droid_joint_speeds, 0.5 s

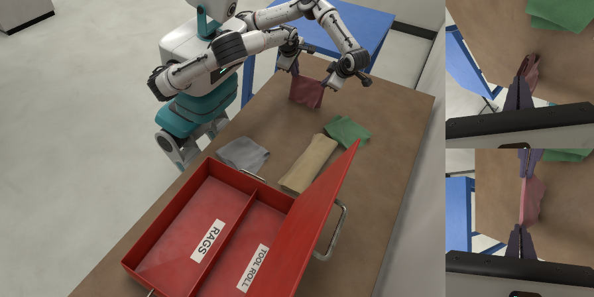R joints 131 -6 -105 93 130 -43 88, 330 230 151, 5 51 -86, 1 -86 -51, 4. L joints 123 11 -131 65 127 -114 -136, 459 236 151, -39 45 -80, 3 -87 -50, 3. Torso joints 286. Base. Camera 704 -803 904, -38 53 -76, 81 59 1

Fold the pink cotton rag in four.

[0.01, 0.12, -0.06, 0.17, -0.04, -0.06, -0.01, 0.98, -0.08, -0.08, 0.10, -0.06, 0.08, 0.07, 0.09, 0.98, 0.000, 0.000, 0.000, 0.000]
